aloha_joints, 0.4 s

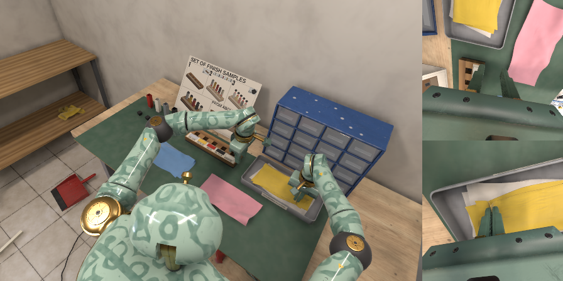R joints 104 17 -99 58 -115 102 8, 629 -142 36, 0 -1 -100, -1 100 -1, 2. L joints 112 22 -90 77 -123 116 105, 581 112 144, 8 0 -100, -100 2 -8, 32. Torso joints 273. Base. Camera -14 -140 884, 58 38 -72, 59 -80 5
[1.953, 0.381, -1.564, 1.337, -2.142, 2.022, 1.834, 0.29, 1.817, 0.297, -1.736, 1.018, -2.003, 1.787, 0.143, 0.02, 0.273, 0.000, 0.000, 0.000]

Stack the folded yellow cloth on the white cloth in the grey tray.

[1.953, 0.382, -1.563, 1.337, -2.142, 2.022, 1.834, 0.29, 1.816, 0.293, -1.737, 1.001, -1.998, 1.785, 0.114, 0.00, 0.273, 0.000, 0.000, 0.000]
